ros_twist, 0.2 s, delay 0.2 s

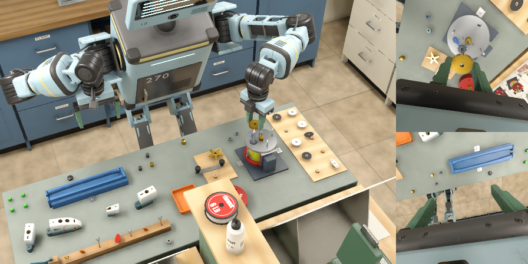R 374 -333 288, 0 -1 -100, -1 -100 1, 110. L 501 168 188, 0 -1 -100, 94 34 0, 40. Base. Camera 1603 -481 1424, -65 26 -71, 39 92 -2

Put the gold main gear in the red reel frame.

right_twist: {linear: {x: 0.000, y: 0.000, z: 0.000}, angular: {x: 0.00, y: 0.00, z: 0.00}}
right_gripper: {position: 0.110}
left_twist: {linear: {x: -0.001, y: 0.002, z: -0.024}, angular: {x: 0.00, y: 0.00, z: 0.00}}
left_gripper: {position: 0.001}
cmd_vel: {linear: {x: 0.000, y: 0.000}, angular: {z: 0.00}}
